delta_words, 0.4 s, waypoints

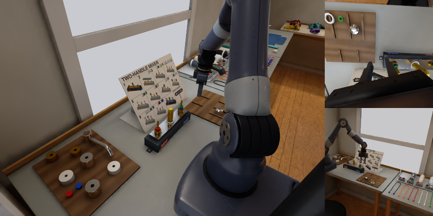R 207 480 767, 0 100 0, -29 0 -96, 36. Base. Camera 655, 2 61 79, 100 -3 0

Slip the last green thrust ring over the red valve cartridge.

R right 118 down 48 away 36 ccw 25 B500500500
